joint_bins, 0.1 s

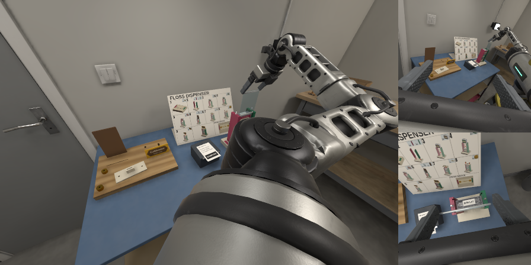R joints 97 133 -70 86 -92 83 -9, 102 -736 350, 41 -35 -84, -64 -77 0, 97. L joints 41 55 6 102 -44 89 -32, 375 247 496, 7 -98 -16, -99 -8 7, 110. Torso joints 469. Base. Head -66 37. Camera 76 -79 557, 33 -73 -60, -91 -41 0

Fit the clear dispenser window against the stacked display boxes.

131 130 122 130 127 124 128 214 128 128 128 128 128 128 128 255 128 128 128 128 128 128
